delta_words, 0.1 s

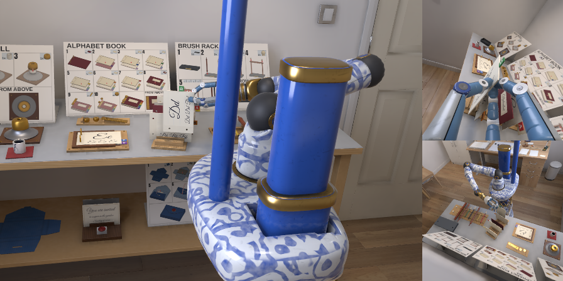R -31 490 1422, -98 21 4, 4 0 100, 0, tips 0 -8 146, 5 4 145, -6 4 145. Base. Camera 1476, 3 41 91, 100 -6 0

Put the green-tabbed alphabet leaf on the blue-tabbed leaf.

R left 4 up 51 away 1 tipnear 1 open 25t500522486i474484477m525484478
